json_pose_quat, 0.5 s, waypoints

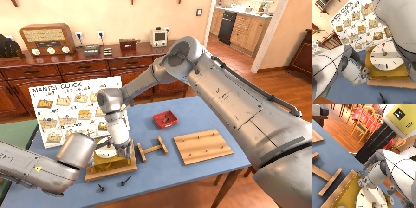R 533 -15 99, -3 1 -100, -99 -13 3, 19, tips 14 26 134, 17 75 135, 7 47 79, -11 43 71. L 541 129 99, 3 -1 -100, -92 -40 -2, 19, tips 15 -26 134, 16 -75 136, 7 -47 80, -11 -44 71. Base. Camera 141 -24 638, 76 -23 -61, -28 -96 0
{"right": {"position": [0.533, -0.015, 0.099], "rotation": [0.008, 0.751, -0.660, -0.016], "gripper": 0.019, "thumb": [0.014, 0.026, 0.134], "index": [0.017, 0.075, 0.135], "middle": [0.007, 0.047, 0.079], "ring": [-0.011, 0.043, 0.071]}, "left": {"position": [0.541, 0.129, 0.099], "rotation": [0.005, -0.837, 0.547, -0.013], "gripper": 0.019, "thumb": [0.015, -0.026, 0.134], "index": [0.016, -0.075, 0.136], "middle": [0.007, -0.047, 0.080], "ring": [-0.011, -0.044, 0.071]}, "base": [0.000, 0.000, 0.000]}

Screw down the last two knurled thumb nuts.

{"right": {"position": [0.532, -0.014, 0.098], "rotation": [0.016, 0.792, -0.611, -0.010], "index": [0.016, 0.075, 0.135], "middle": [0.007, 0.046, 0.079]}, "left": {"position": [0.539, 0.129, 0.097], "rotation": [0.017, -0.868, 0.495, -0.008], "ring": [-0.011, -0.044, 0.070]}}
